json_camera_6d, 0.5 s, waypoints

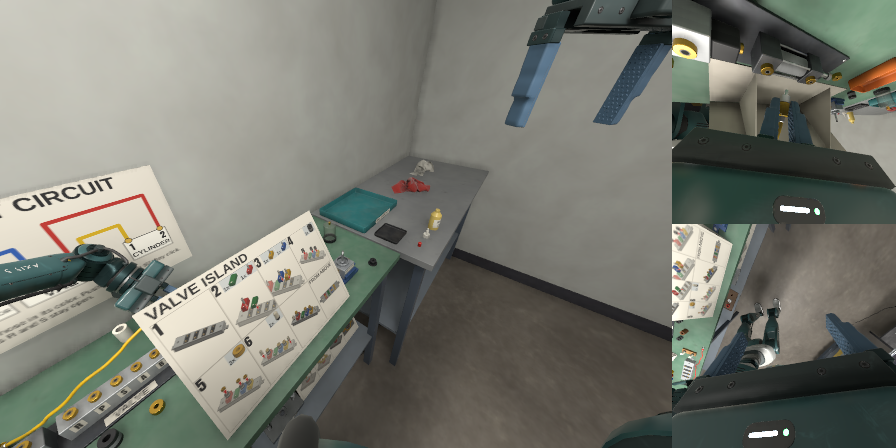R 265 -127 258, 0 83 55, 99 -7 11, 110. L -369 199 556, 69 58 44, 25 -76 60, 13. Base. Camera 1437, 0 -83 -55
{"right": {"position": [0.265, -0.127, 0.258], "rotation": [-0.129, -0.549, 0.826, 0.992, -0.071, 0.107], "gripper": 0.110}, "left": {"position": [-0.369, 0.199, 0.556], "rotation": [-0.682, 0.307, 0.664, 0.248, -0.757, 0.604], "gripper": 0.013}, "base": [0.000, 0.000, 0.000]}

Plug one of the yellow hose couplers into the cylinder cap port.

{"right": {"position": [0.265, -0.127, 0.258], "rotation": [-0.129, -0.549, 0.826, 0.992, -0.071, 0.107], "gripper": 0.110}, "left": {"position": [-0.372, 0.213, 0.547], "rotation": [-0.651, 0.633, 0.420, -0.027, -0.572, 0.820], "gripper": 0.000}, "base": [0.000, 0.000, 0.000]}
